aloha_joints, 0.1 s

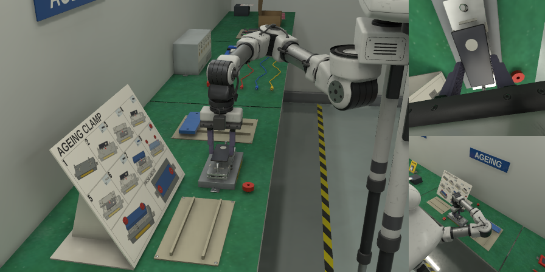R joints 52 100 -85 132 -79 87 -12, 582 91 73, 0 1 -100, -100 -3 0, 46. Torso joints 561. Base. Camera 361 1310 657, 20 -89 -40, -98 -21 -2
[0.912, 1.746, -1.479, 2.301, -1.376, 1.516, -0.204, 0.42, 0.561, 0.000, 0.000, 0.000]

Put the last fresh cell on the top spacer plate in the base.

[0.916, 1.740, -1.497, 2.306, -1.394, 1.506, -0.195, 0.38, 0.561, 0.000, 0.000, 0.000]
